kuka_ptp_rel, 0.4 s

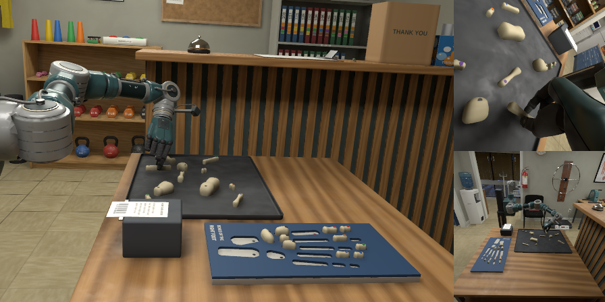R joints 100 -7 106 66 -133 -107 112, 485 -381 34, -1 21 -98, -100 -10 -1, 0, tips 15 37 125, 16 58 126, 6 44 69, -10 40 61, -21 40 55. Torso joints 503. Base. Camera -770 -388 413, 96 -15 -26, -14 -99 6

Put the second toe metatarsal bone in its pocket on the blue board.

PTP_REL {A1 6.65, A2 5.92, A3 4.45, A4 -3.69, A5 -13.64, A6 6.23, A7 -10.21}
GRIP(0.3)
SET_ring({ring_x 0.1, ring_y 0.9, ring_z -1.1})
SET_little({little_x -0.5, little_y 0.3, little_z -1.4})
SET_torso({t1 -1.3})
